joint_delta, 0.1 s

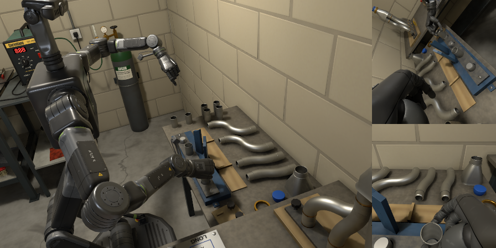R joints 19 67 -54 115 15 -29 100, 418 -232 106, 17 57 -80, 97 -26 3, 20, tips 16 22 124, 16 68 125, 6 45 63, -10 43 56, -22 42 51. L joints 81 69 -82 98 118 -60 -74, 460 280 283, 27 -4 -96, -1 100 -4, 32, tips 15 -14 124, 15 -79 125, 6 -44 74, -10 -40 66, -21 -39 60. Torso joints 367. Base. Camera 181 -1060 876, 19 82 -53, 94 -31 -13

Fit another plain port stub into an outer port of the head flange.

R508498491485522517493485t502521495i502480494m500500500r500500500l501499501 L500500500500500500500499t500500500i501500500m500500500r500500500l500500500 B500500500
